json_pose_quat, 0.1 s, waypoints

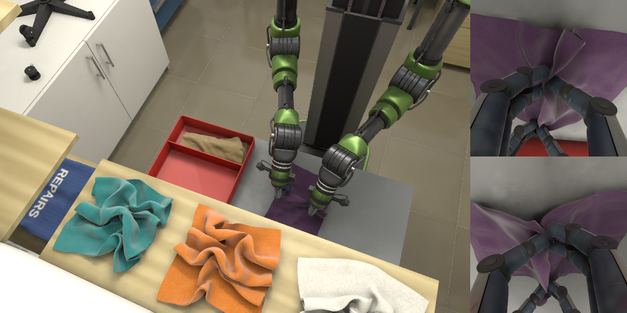R 500 -70 66, 0 12 -99, -100 3 0, 0, tips 0 -8 143, 12 7 145, -12 8 145. L 515 34 67, -5 -14 -99, 100 -4 -4, 0, tips 0 7 144, 12 -7 146, -12 -7 146. Base. Camera 968 38 1183, -42 -24 -88, -38 92 -8
{"right": {"position": [0.500, -0.070, 0.066], "rotation": [0.042, -0.695, 0.716, 0.041], "gripper": 0.000, "thumb": [0.000, -0.008, 0.143], "index": [0.012, 0.007, 0.145], "middle": [-0.012, 0.008, 0.145]}, "left": {"position": [0.515, 0.034, 0.067], "rotation": [0.034, 0.719, 0.691, -0.065], "gripper": 0.000, "thumb": [0.000, 0.007, 0.144], "index": [0.012, -0.007, 0.146], "middle": [-0.012, -0.007, 0.146]}, "base": [0.000, 0.000, 0.000]}

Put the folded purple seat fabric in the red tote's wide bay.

{"right": {"position": [0.501, -0.070, 0.072], "thumb": [0.000, -0.003, 0.141], "index": [0.012, 0.003, 0.143], "middle": [-0.012, 0.003, 0.143]}, "left": {"position": [0.514, 0.034, 0.071], "rotation": [0.032, 0.721, 0.689, -0.068], "thumb": [0.000, 0.005, 0.144], "index": [0.012, -0.006, 0.146], "middle": [-0.012, -0.005, 0.146]}}
